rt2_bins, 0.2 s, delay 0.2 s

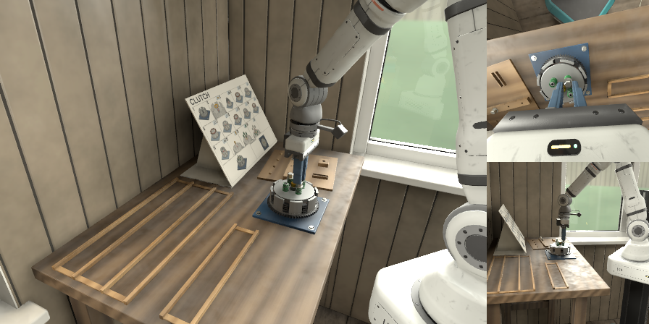R 154 -408 114, 0 0 -100, 77 63 0, 17. Base. Camera 540 220 507, -31 -84 -44, -94 34 1

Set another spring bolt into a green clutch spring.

0 113 98 127 128 128 193 215 128 128 128
